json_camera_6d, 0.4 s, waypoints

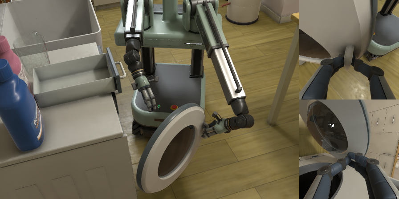R 8 38 1324, 36 93 -11, 21 -19 -96, 0, tips 0 -4 144, 12 4 146, -12 4 146. L 285 150 1512, -56 22 80, 59 -57 57, 0, tips 0 7 143, 12 6 138, -12 -15 148. Camera 1596, -5 -73 -68
{"right": {"position": [0.008, 0.038, 1.324], "rotation": [0.910, -0.321, 0.265, 0.211, -0.193, -0.958], "gripper": 0.000, "thumb": [0.000, -0.004, 0.144], "index": [0.012, 0.004, 0.146], "middle": [-0.012, 0.004, 0.146]}, "left": {"position": [0.285, 0.150, 1.512], "rotation": [-0.581, -0.791, -0.192, 0.590, -0.572, 0.570], "gripper": 0.000, "thumb": [0.000, 0.007, 0.143], "index": [0.012, 0.006, 0.138], "middle": [-0.012, -0.015, 0.148]}}

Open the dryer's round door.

{"right": {"position": [0.014, 0.045, 1.327], "rotation": [0.906, -0.327, 0.269, 0.200, -0.229, -0.953], "gripper": 0.000, "thumb": [0.000, -0.003, 0.144], "index": [0.012, 0.003, 0.146], "middle": [-0.012, 0.003, 0.146]}, "left": {"position": [0.293, 0.153, 1.505], "rotation": [-0.593, -0.779, -0.201, 0.568, -0.582, 0.582], "gripper": 0.046, "thumb": [0.000, 0.030, 0.145], "index": [0.012, -0.037, 0.146], "middle": [-0.012, -0.032, 0.146]}}
